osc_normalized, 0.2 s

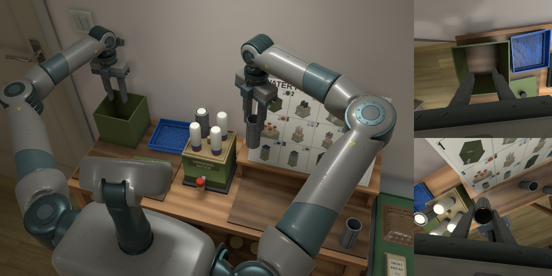R 607 -86 315, -1 0 -100, -53 -85 1, 45. L 697 468 197, 0 0 -100, 6 -100 0, 46. Base. Camera -257 -295 1175, 64 27 -72, 35 -94 -4

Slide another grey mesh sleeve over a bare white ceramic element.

[0.089, 0.216, 0.184, 0.002, 0.002, 0.156, 0.34, 0.000, 0.000, 0.000, 0.000, 0.000, 0.000, 0.28, 0.000, 0.000, 0.000]
